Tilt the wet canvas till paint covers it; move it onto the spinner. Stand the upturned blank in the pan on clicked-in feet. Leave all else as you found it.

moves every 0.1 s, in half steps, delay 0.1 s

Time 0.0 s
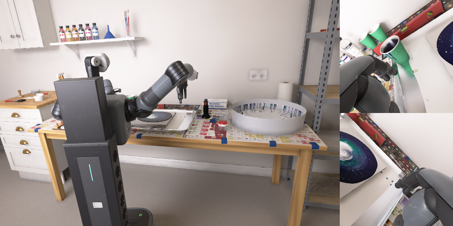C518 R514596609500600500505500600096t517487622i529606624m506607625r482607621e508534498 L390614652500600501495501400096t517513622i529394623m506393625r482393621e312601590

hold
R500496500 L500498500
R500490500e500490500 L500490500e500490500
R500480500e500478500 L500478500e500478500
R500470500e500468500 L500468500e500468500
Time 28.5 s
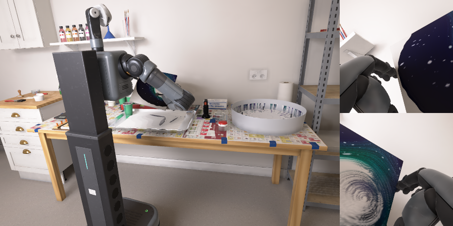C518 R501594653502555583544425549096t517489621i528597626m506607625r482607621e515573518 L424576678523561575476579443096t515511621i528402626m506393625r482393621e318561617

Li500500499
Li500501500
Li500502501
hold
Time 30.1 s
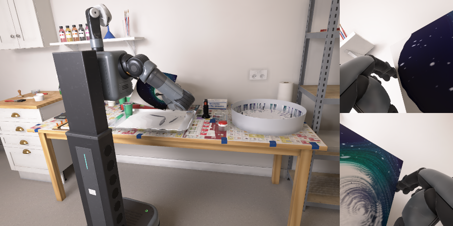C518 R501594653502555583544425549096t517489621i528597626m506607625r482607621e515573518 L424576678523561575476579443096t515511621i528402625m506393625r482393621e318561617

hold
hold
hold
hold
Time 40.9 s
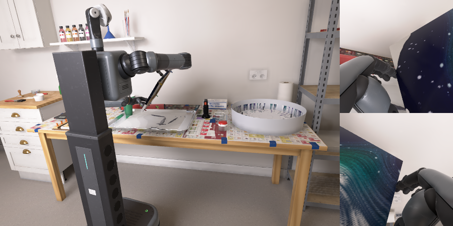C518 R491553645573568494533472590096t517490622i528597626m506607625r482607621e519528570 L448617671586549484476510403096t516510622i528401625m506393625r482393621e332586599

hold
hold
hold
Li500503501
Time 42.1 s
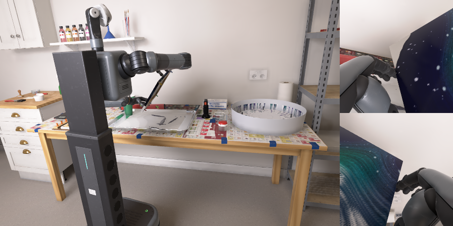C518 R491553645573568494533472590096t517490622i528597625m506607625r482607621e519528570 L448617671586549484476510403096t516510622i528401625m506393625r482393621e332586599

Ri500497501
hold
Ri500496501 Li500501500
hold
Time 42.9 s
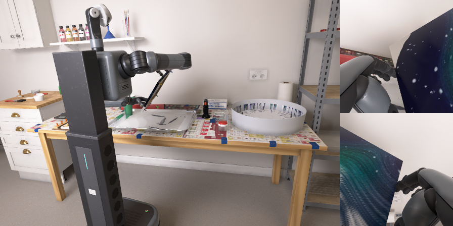C518 R491553645573568494533472590096t517490621i528597626m506607625r482607621e519528570 L448617671586549484476510403096t516510622i528401625m506393625r482393621e332586599

Li500503501
hold
Ri500498500 Li500504501
Li500504501
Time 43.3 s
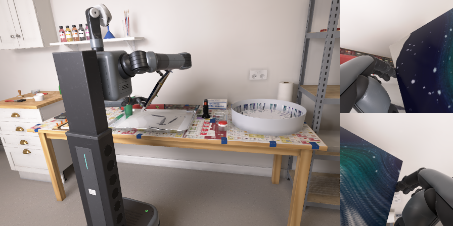C518 R491553645573568494533472590095t517490622i528597626m506607625r482607621e519528570 L448617671586549484476510403096t516510622i528401625m506393625r482393621e332585599

Ri500499500 Li500504501
Li500505501
hold
hold
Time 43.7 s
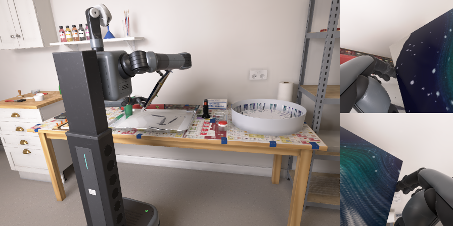C518 R491553645573568494533472590096t517490622i528597626m506607625r482607621e519528570 L448617671586549484476510403096t516510622i528401625m506393625r482393621e332586599

Ri500499500
hold
hold
hold
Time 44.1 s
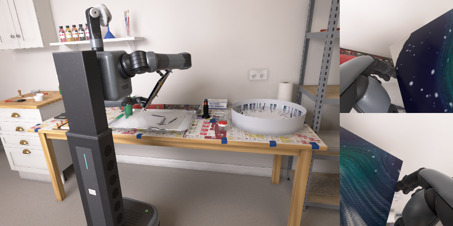C518 R491553645573568494533472590096t517490622i528597626m506607625r482607621e519528570 L448617671586549484476510403096t516510621i528402625m506393625r482393621e332586599

Li499505501
hold
hold
hold
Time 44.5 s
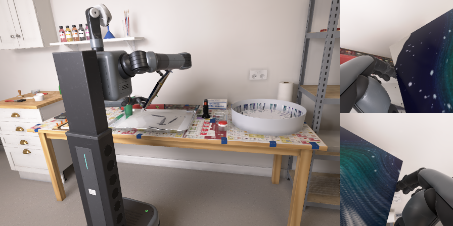C518 R491553645573568494533472590096t517490622i528597625m506607625r482607621e519528570 L448617671586549484476510403096t516510621i528402625m506393625r482393621e332586599

Ri500498500 Li499506501
hold
Ri500498501
Ri500497501
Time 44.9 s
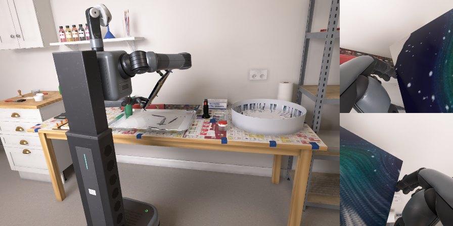C518 R491553645573568494533472590096t517490622i528597625m506607625r482607621e519528570 L448617671586549484476510403096t516510621i528402625m506393625r482393621e332586599

hold
Li499506501
hold
Ri500498500
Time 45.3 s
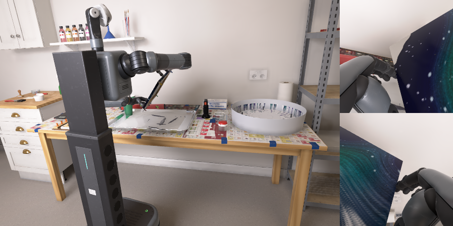C518 R491553645573568494533472590096t517490621i528597626m506607625r482607621e519528570 L448617671586549484476510403096t516510621i528402625m506393625r482393621e332586599

hold
Li499507501
hold
hold
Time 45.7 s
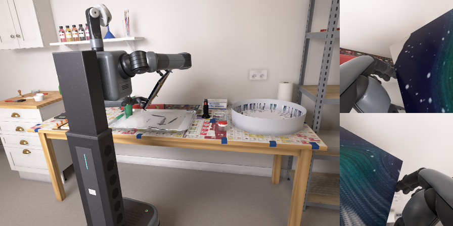C518 R491553645573568494534472590096t517490621i528597625m506607625r482607621e519528570 L448617671586549484476510403096t516511621i528403625m506393625r482393621e332586599

Ri500497501
hold
hold
hold
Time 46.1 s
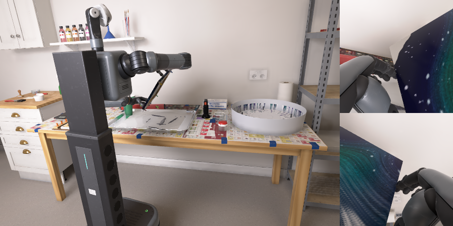C518 R491553645573568494533472590096t517490621i528597626m506607625r482607621e519528570 L448617671586549484477510403096t516511621i528403625m506393625r482393621e332586599

hold
hold
hold
hold
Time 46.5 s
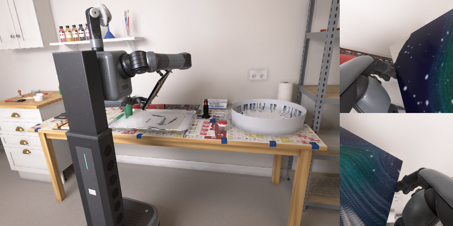C518 R491553645573568494533472590096t517490621i528597626m506607625r482607621e519528570 L448617671586549484476510403096t516511621i528403625m506393625r482393621e332586599

Ri500498500
hold
hold
hold
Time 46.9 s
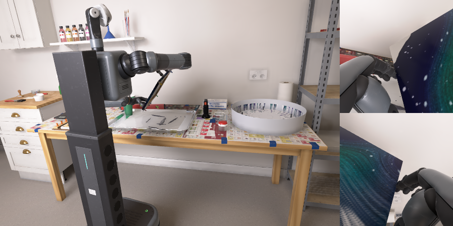C518 R491553645573568494533472590096t517490621i528597626m506607625r482607621e519528570 L448617671586549484476510403096t516511621i528403625m506393625r482393621e332586599

hold
hold
hold
Ri500497501
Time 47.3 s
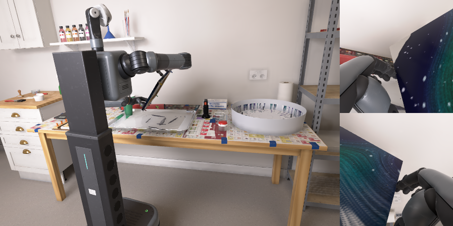C518 R491553645573568494533472590096t516490621i528597625m506607625r482607621e519528570 L448617671586549484476510403096t516511621i528403625m506393625r482393621e332586599

hold
hold
hold
hold
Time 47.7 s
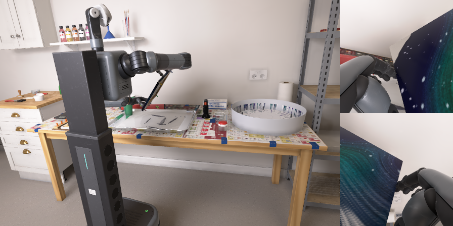C518 R491553645573568494533472590096t516490621i528597626m506607625r482607621e519528570 L448617671586549484476510403096t516511621i528403625m506393625r482393621e332586599

hold
Ri500498500
hold
hold
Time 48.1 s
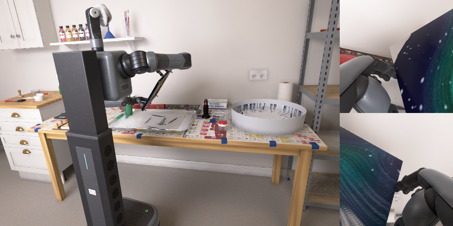C518 R491553645573568494533472590096t516490621i528597626m506607625r482607621e519528570 L448617671586549484476510403096t516511621i528403625m506393625r482393621e332586599

hold
R489518501501500506500 L516466490498502496500
R492520501498500509500 L513468487496504499500
R493524499494504513500 L507470482492506504500
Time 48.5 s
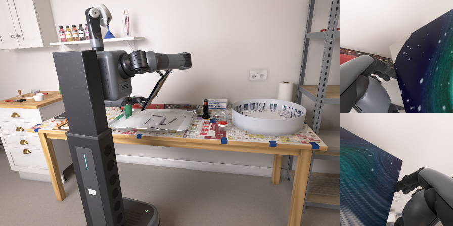C518 R491553645572569493534473590096t516490621i528597625m506607625r482607621e519528570 L447617671585550484476510403096t516511621i528403625m506393625r482393621e332585599

R496530499489506520500i500497501 L498470475485510511500
R497536497485508524500 L489468473483512517500
R494538495484510526500 L489468470482512519500
R492538494484510526500 L490470471482514519500
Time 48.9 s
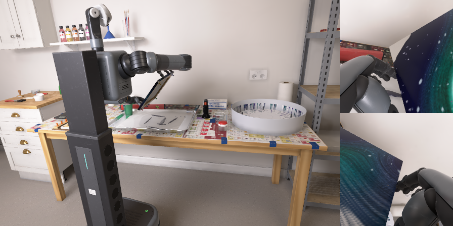C518 R492556644563576484541485590095t517490622i528597626m506607625r482607621e520530569 L443618668578557475470498404096t516511621i528404625m506393625r482393621e325578606

R494542492483510527500 L490468471481514520500
R494544492483510527500 L492468472479514522500
R490544490483510527500i500498500 L493468474481514520500
R489544491483508527500 L495468472481512520500
